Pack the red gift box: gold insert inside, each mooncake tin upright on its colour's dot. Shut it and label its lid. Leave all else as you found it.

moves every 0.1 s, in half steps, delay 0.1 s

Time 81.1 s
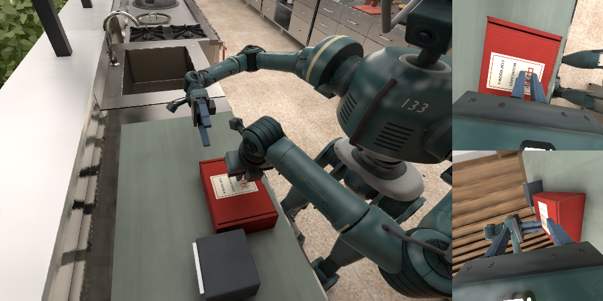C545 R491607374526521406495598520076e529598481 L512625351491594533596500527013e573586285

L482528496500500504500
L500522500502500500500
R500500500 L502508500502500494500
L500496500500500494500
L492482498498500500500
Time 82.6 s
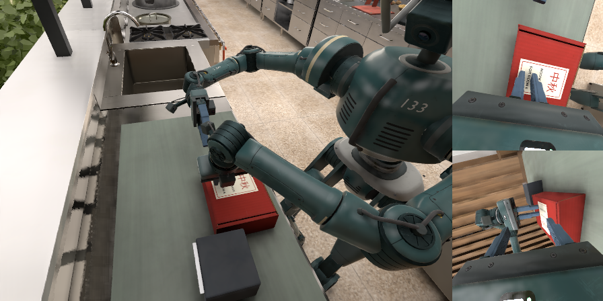C545 R491608374526521406495598520076e528598481 L501621347494594533596497526022e569583291

L526438438500500500540
L534444420500500500540
L536450412500500500540
L536450412502500500540
L534454418500500498532
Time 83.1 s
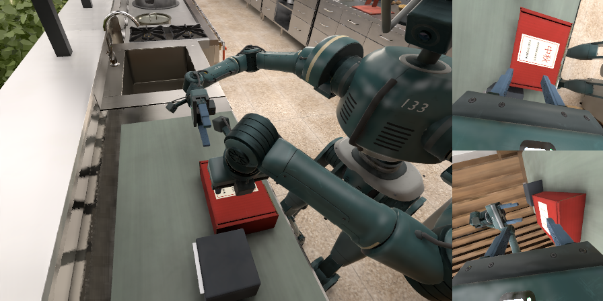C545 R491607374526521406495598520076e528598481 L510606327493594534596498527067e578577277

L532458424
L526466442
L518476460500500500500
L508488480
hold
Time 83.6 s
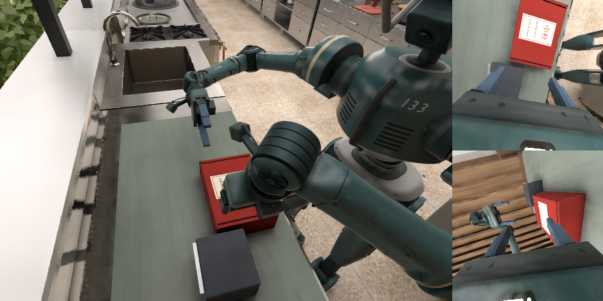C545 R491607374526521406495598520076e528598481 L516599314493594534596497527090e585574270

hold
L500500500
R500496500
R498480508
R494460520
R492440530
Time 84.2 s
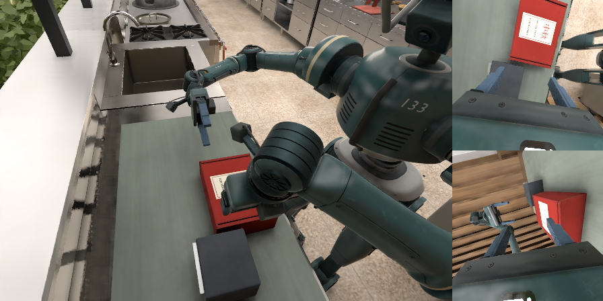C545 R490605375526521406495598520076e529596482 L516598314493594534596497527090e585574270

R490430534
R490438528
R492454520
R498476512
R500492504
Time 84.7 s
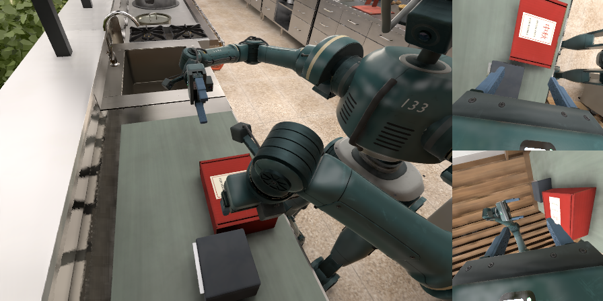C545 R488590382525521406495598520076e530591484 L516599314493594534596497527090e585574270

hold
hold
hold
hold
hold
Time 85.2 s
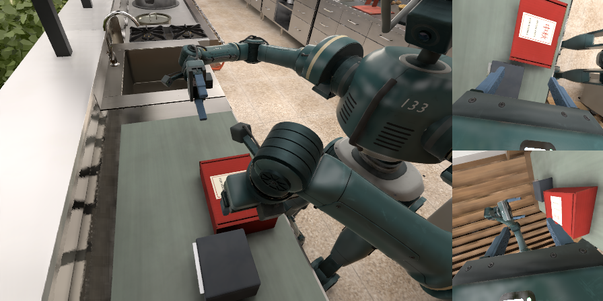C545 R488590382526521406495598520076e530591484 L516599314493594534596497527090e585574270

hold
hold
hold
hold
hold
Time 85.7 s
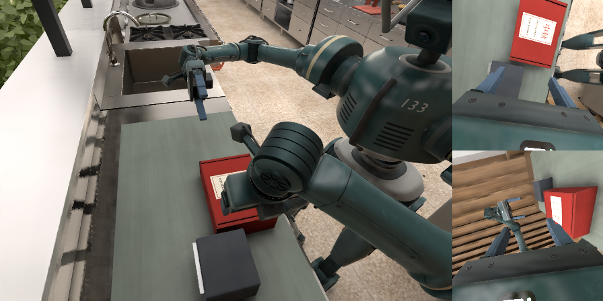C545 R488590382526521406495598520076e530591484 L516599314493594534596497527090e585574270

done
